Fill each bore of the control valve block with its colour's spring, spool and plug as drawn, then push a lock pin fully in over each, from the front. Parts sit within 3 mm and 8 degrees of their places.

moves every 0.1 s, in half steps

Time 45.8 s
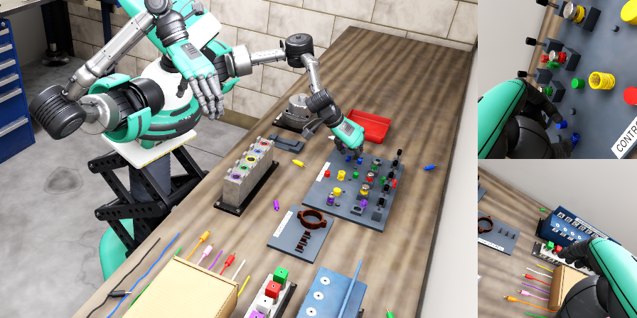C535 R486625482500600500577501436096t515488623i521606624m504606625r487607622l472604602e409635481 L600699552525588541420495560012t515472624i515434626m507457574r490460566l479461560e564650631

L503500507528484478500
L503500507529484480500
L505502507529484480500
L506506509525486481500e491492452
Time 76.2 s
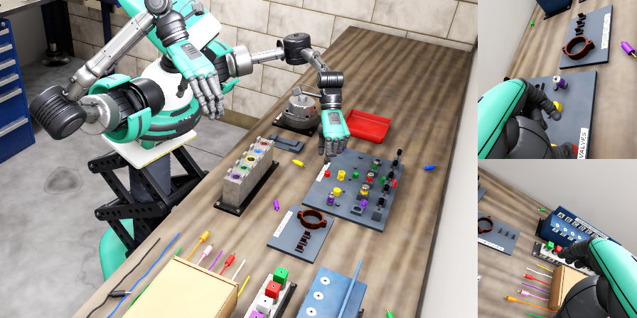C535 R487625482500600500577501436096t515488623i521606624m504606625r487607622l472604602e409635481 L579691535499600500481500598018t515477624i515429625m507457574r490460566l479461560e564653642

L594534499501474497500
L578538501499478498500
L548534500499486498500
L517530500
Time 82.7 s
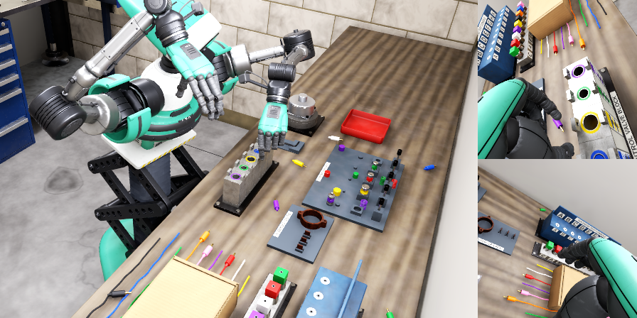C535 R486625482500600500577501436096t515488623i521606624m504606625r487607622l472604602e409635481 L533682523501600500518500598020t515477624i515429625m506455572r490460564l479461558e562645628

L614514484500466500500r500500502e503508507
L614516482500466500500m500501501r500500502e503508501
L612514483500466500500m500501501e501504493
L610514484500466500500
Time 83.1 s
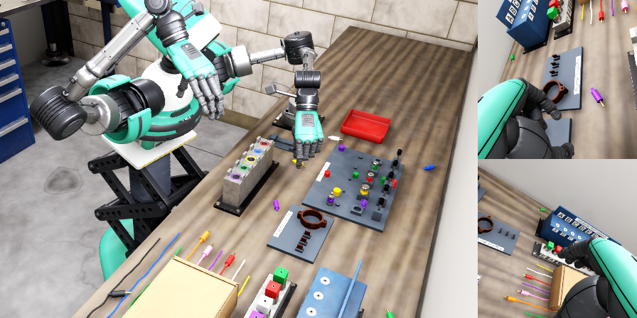C535 R487625482499600500577501436096t515488623i521606624m504606625r487607622l472604602e409635481 L557685520499600500493500600020t515477624i515428625m506456573r490460566l479461559e563647628

L612512483499464498500m500500501
L612518483499464498500
L612516483499466498500
L612514483499466498500e497502467
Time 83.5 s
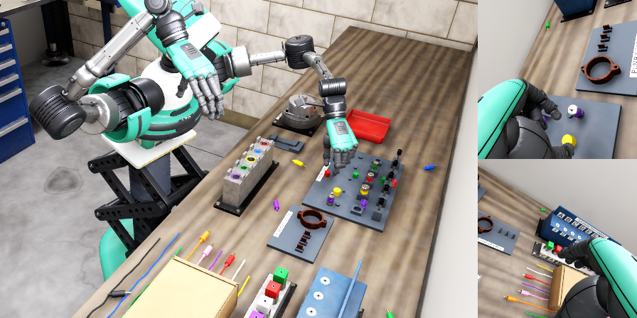C535 R486625482500600500577501436096t515488623i521606624m504606625r487607622l472604602e409635481 L581688516499600500469500595020t515477624i515428625m506456574r490460566l479461559e563649623

L609514482499466498500e495500455
L601516483499468498500
L587520485499472498500
L552526490499484498500
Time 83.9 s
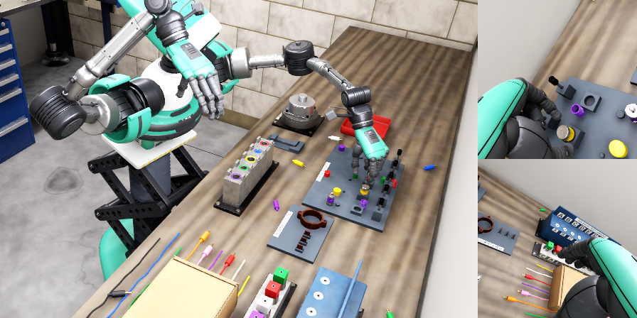C535 R486625482500600500577500436096t515488623i521606624m504606625r487607622l472604602e409635481 L602691513499600499448500585020t515477624i515428625m506456574r490460566l479461559e562650614

L520528496499494498500
L502518499
hold
hold
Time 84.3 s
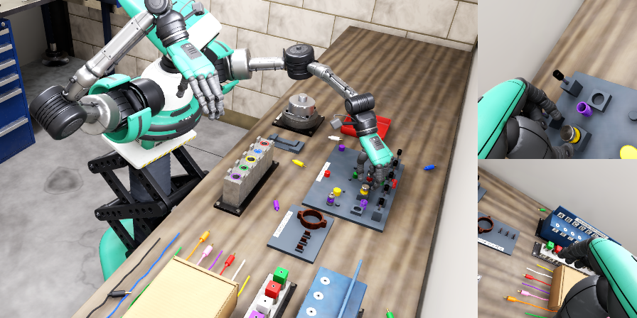C535 R487625482500600500577501436096t515488623i521606624m504606625r487607622l472604602e409635481 L604695512500600499446500584020t515477624i515428625m506456574r490460566l479461559e562652613

hold
L500510500502500499500t500497500i500503500
L498520501t500495500i500505500
L498518501t500495500
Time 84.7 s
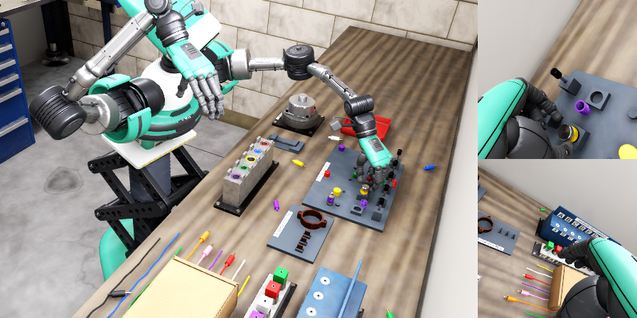C535 R486625482500600500577501436096t515488623i521606624m504606625r487607622l472604602e409635481 L604697512500600500446500584016t515475624i515431625m506456574r490460566l479461559e562653612

L500510500t500496500i500505500
Lt500496500i500505500
Lt500496500i500505500
Lt500496500i500505500
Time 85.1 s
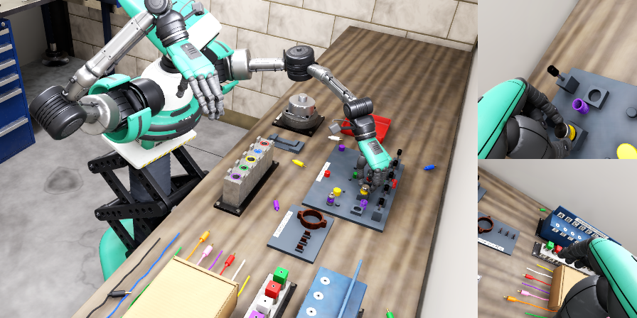C535 R486625482500600500577501436096t515488623i521606624m504606625r487607622l472604602e409635481 L604699512500600500446500584009t515470625i515436626m506456574r490460566l479461559e563654613

Lt500498499i500503499
Lt501494498i501506498m500500499r500500499l500499499
Lt501490497i502510497m500500497r500500497l501500497
L498496501t501489497i502511497l501500497
